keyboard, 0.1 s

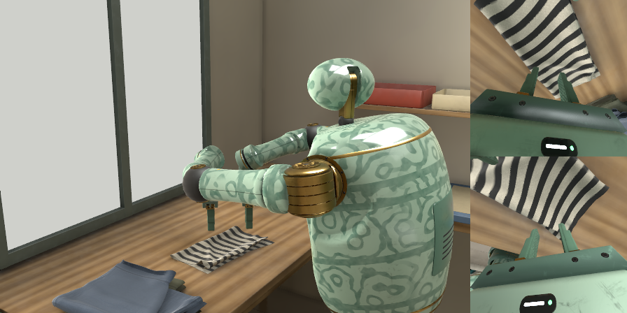R 41 600 1498, 0 100 0, -3 0 100, 40. L -78 598 1477, 1 100 -1, 3 -1 -100, 39. Base. Camera 685, 0 25 97, 100 1 0

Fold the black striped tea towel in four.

R> a2 f1 s2 e3 L> a2 f1 w10 e3 x1
